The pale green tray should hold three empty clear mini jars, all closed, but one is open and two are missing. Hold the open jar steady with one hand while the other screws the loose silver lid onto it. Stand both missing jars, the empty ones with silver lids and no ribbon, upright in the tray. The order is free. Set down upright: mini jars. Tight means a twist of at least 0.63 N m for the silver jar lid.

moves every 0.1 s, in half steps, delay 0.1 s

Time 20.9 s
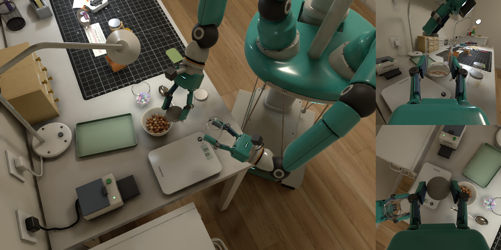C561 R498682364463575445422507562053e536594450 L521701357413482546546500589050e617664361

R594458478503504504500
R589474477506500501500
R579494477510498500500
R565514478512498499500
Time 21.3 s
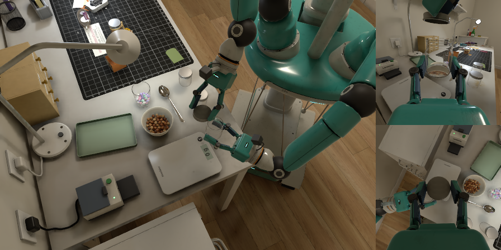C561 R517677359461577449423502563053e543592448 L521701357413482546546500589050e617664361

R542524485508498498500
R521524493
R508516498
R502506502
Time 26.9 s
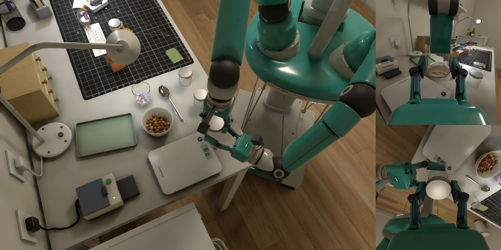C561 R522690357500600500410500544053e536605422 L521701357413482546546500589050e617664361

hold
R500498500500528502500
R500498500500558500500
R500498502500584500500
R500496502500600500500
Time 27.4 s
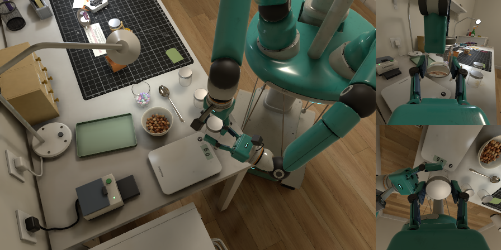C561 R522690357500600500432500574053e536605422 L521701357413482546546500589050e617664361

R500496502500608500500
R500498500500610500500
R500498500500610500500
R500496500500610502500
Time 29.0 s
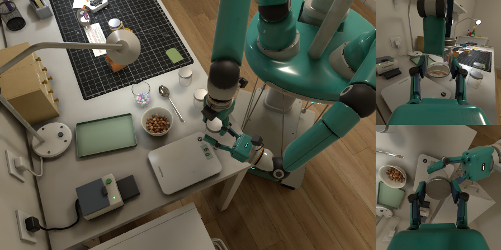C561 R522690357500600500558500418053e536605422 L521701357413482545546499589050e617664361

R498496500500594502500
R498496500500574502500
R498494500500550502500
R498494500500532502500
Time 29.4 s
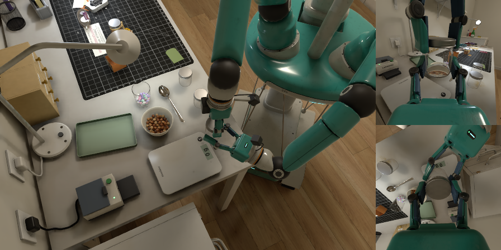C561 R522690357500600500505500400053e536605422 L521701357413482545546499589050e617664361

R498494500500524502500
R498494500500522500500
R498494500500522500500
R498494500500522502500
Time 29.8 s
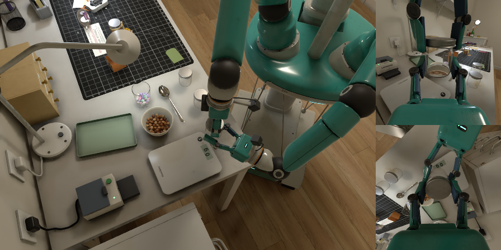C561 R523690357500600500489500401053e536605422 L521701357413482546547499588050e617664361

R498494500500522502500
R500498502500496500500 L500498502500500500500
hold
hold
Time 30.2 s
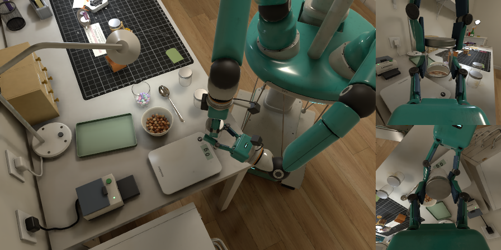C561 R522690357500600500486500401053e536605422 L521701357413482545546499589050e617664361

hold
hold
R500496502500506500500
R500496502500514500500
R500496500500520500500
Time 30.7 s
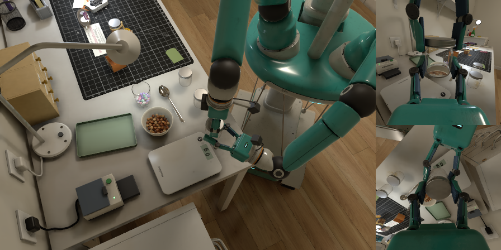C561 R523690357500600500483500401053e536605422 L521701357414482547548499588050e617665361

R500496500500522500500
hold
hold
hold
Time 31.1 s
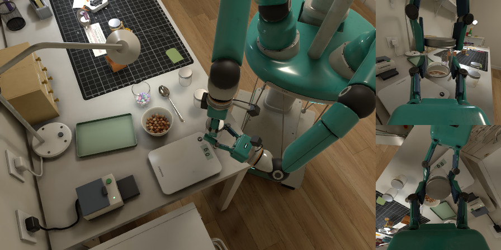C561 R523690357500600500475500403053e536605422 L521701358414482549550498587050e617665361

R500496500498506500519
hold
R500496500500506500500 L500496500
hold
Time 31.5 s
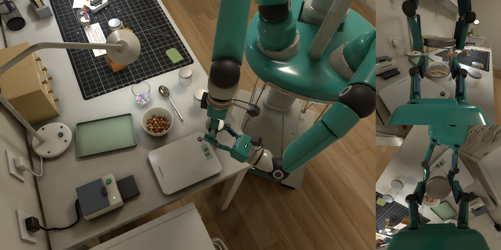C561 R522690357500600500473500404069e536605422 L521701357413482547548499588050e617664361

hold
hold
R500498502497506496500
R502500502494518493500
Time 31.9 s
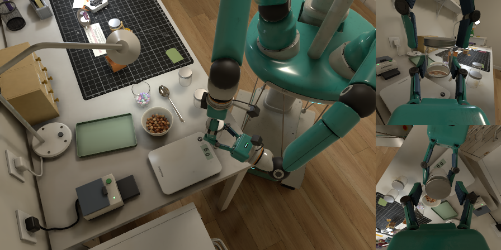C561 R523690357501600499471500404072e536605423 L521701357413482547548499588050e617664361

R500502500490532490500
R500502500485542485500
R502502500482550481500
R502502500481552479500
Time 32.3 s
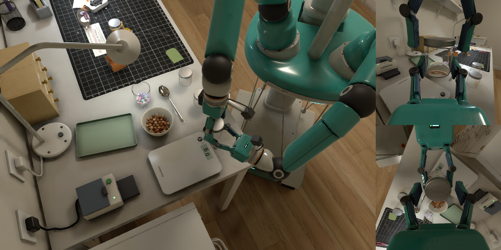C561 R523691356510599488444495417072e534604427 L521701357413482547548499588050e617664361

R500502498482552481500
R500504498482552481500
R500504500482550481500
R500502500482548481500
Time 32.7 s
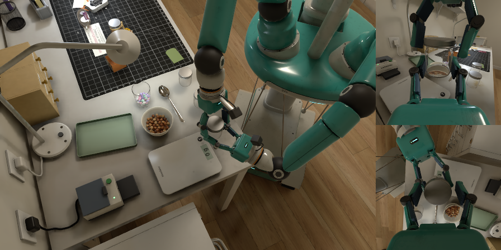C561 R523692356515594469416496446072e532602433 L521701357413482547548499588050e617664361

R500500500485540485500
R500500500490528490500
R500498500495516495460
R500498500498506498460
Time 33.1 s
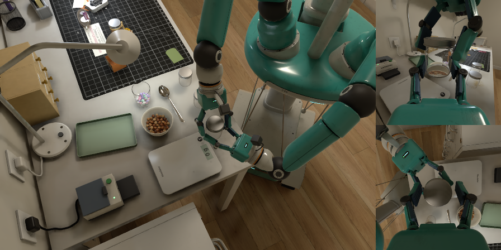C561 R523693355514590458406500466072e532600437 L521701357413482547548499588050e617664361

R500498502500502500460
R500498502500500500460
R502496502500500500460
R500496500500500500460
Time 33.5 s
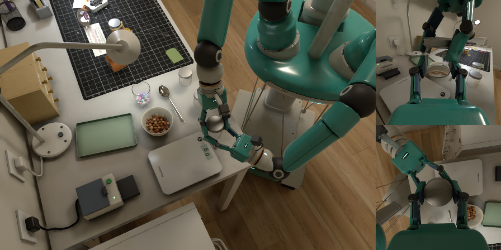C561 R523693356514590458405500467052e532600437 L521701357413482546547499588050e617664361

R500498500500500500490
R500498500500500500490
R500498500500500500490
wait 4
L500498502498500500535
hold
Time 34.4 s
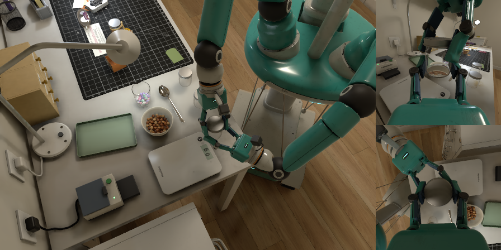C561 R523693355515590458405500467052e532600437 L521701357413482546547498588050e617664361

hold
hold
R500496502
hold
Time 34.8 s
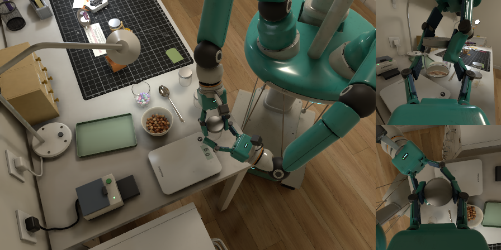C561 R523693355514590458405500467052e532600437 L521701357413482547548499588083e617664361

hold
hold
R496492503 L507496496
R488480509 L521496492
R471472516500502500500 L534496485
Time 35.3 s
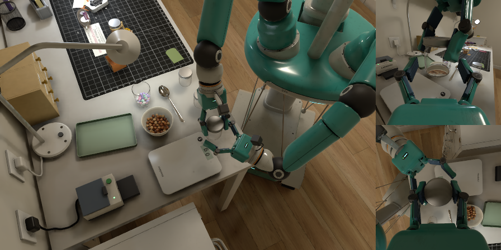C561 R522692356515590459405500467052e532600438 L522701357413483547547499588085e618664360

R450472527500508500500 L544498478
R432488537500516500500 L550498475
R419512542500522500500 L550498475
R413530543500524500500 L543496479
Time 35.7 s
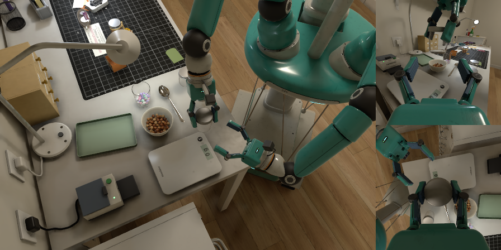C561 R510689362511590457403500475052e530600443 L532701352413483546547499588085e625661356

R409536546500526502500 L532498485
R409534546500526502500 L519498492
R412532547500524502500 L508496498
R412532547500524500500 L502496500
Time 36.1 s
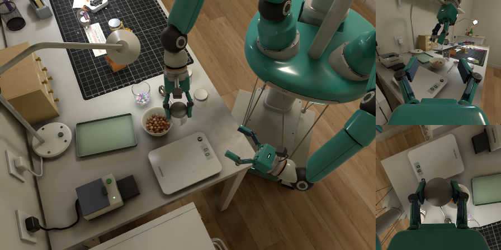C561 R490697371503590456400500494052e523604445 L538701349413483546547499588085e628660354

R410530548500526500500
R409530544500526502500
R408532538500526502500
R408538528500524500500
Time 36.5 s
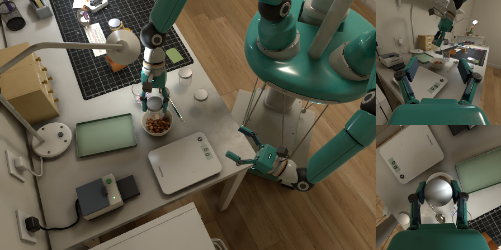C561 R471704381495590456401500513052e516611446 L538701348413483547547499588085e628661354

R407540516500524500500
R409542505500524502500
R414540498500524502500
R429542494500522502500
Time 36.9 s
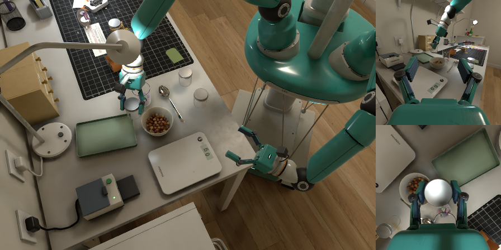C561 R448715384487590458405501532052e507624442 L538701348413483547547499588085e628661354

R452546496500516502500
R477542497500510502500
R491530498
R498516500
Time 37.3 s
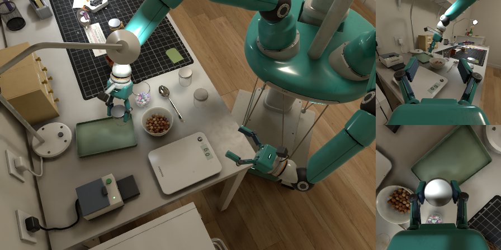C561 R442723383483590460408500540052e503633439 L538701348413483547547499588085e628661354

R502506502
hold
hold
R500496500
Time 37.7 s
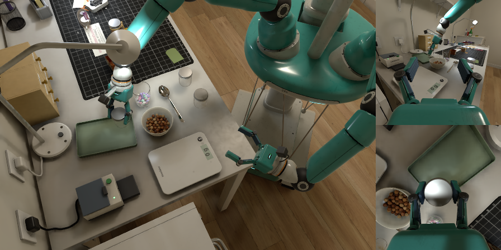C561 R442725383482590460408500540052e502633439 L538701348413482547547499588085e628661354

hold
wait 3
L500496502
L500494502
hold
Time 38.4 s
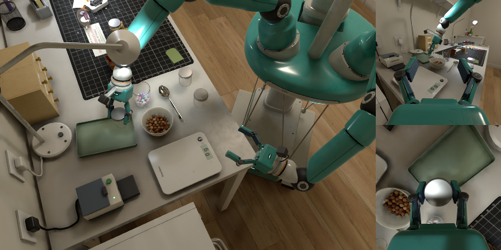C561 R441725383483590460408500540052e502633439 L538701349413483547547499588085e628660354

hold
L502498502
R500498502
R500506502498502500500
R500516502
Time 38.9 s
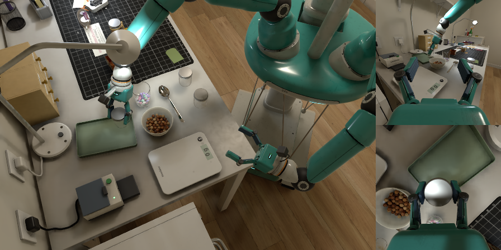C561 R441726383482590459408500540052e502634439 L538701349413482547547499588085e628660354

R501520504
R501518504
R502516502
R502510502
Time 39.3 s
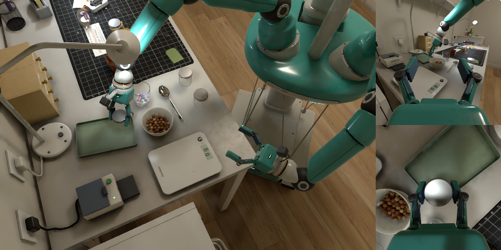C561 R442730383482590459409500541052e501636439 L538701349413483547547499588085e628660354

R500504502
R500498502500500500518
hold
R500498500
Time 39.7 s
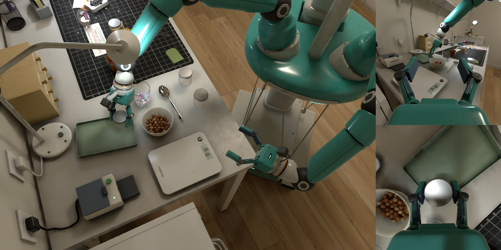C561 R442731383482590459409500541058e501637439 L538701349413483547547499588085e628660354

hold
hold
hold
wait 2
R503482505
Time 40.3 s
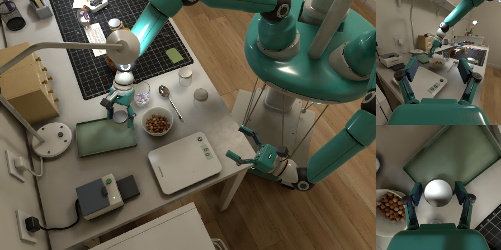C561 R442731383482590459409500541070e501637439 L538701349413483547547499588085e628660354

R506466511
R512446518500498500500
R522434528498496500510
R540436545496490501500
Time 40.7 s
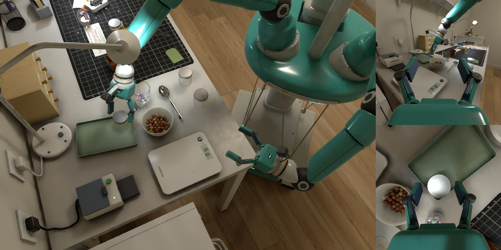C561 R444721387482589459408500539070e504628443 L538701349413482547547499588085e628660354

R558448559496486501500
R570464569496484501500
R577478574496484499500
R577486576496484499500
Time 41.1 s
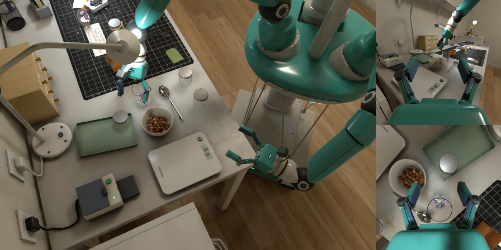C561 R459713401486588454404500529080e512613454 L538701349413482547548499588085e628660354

R579492575496482501500
R581496575496482501500
R579498575496484499500
R579500575496484499500
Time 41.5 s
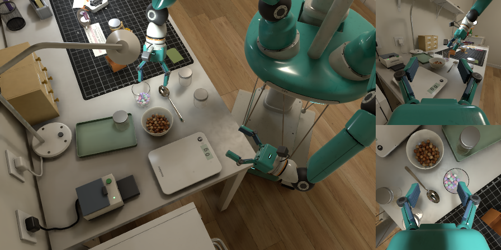C561 R476712417491586450402500517080e520604464 L538701349413482547548499588085e628660354

R579504575496482499500
R576508572496484499500
R571510567496486501500
R561508557496486501500
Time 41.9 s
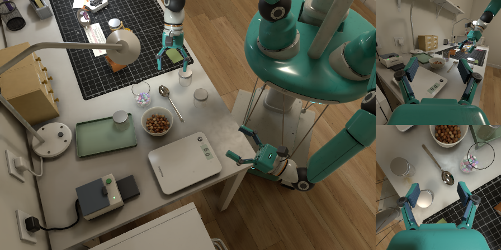C561 R492713432496584446400500506080e526600471 L538701349413482547548499588085e628660354

R548508545498488498500
R533506532500492498500
R523504522500496500500
R513502512500498500500
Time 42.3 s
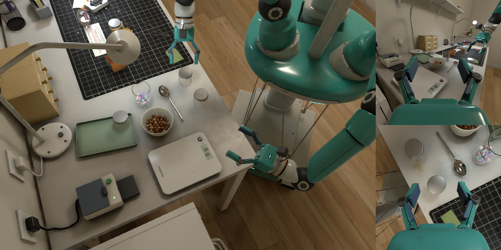C561 R500715439499583444400499500080e528600474 L538701349413483547547499588085e628660354

hold
hold
hold
R502510498500498500494
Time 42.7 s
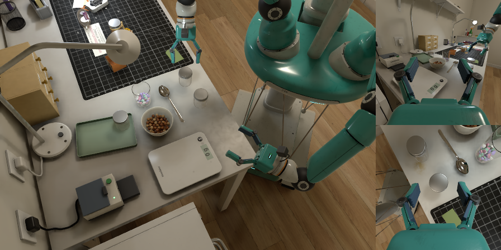C561 R500715439500583444400500500080e528600474 L538701349413483547547499588085e628660354

R501524494
R499538488
R499546486
R501548485
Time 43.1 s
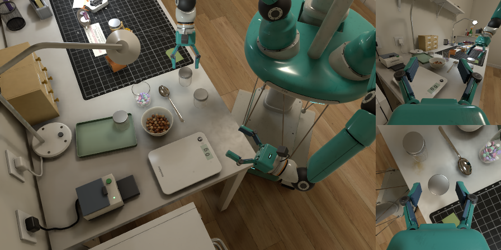C561 R500723437501583444400500499074e520606474 L538701349413483547547499588085e628660354

R501544487500500500500
R500534490
R499522494
R499508496
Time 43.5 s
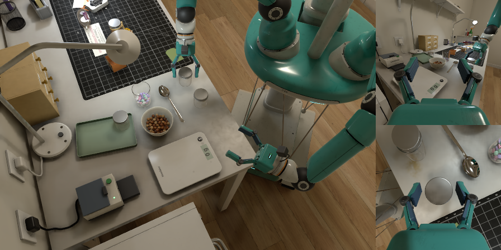C561 R500731435501583444400500499074e514612473 L538701349413483547547499588085e628660354

hold
hold
R500498502498500500460
R500498502498500500460
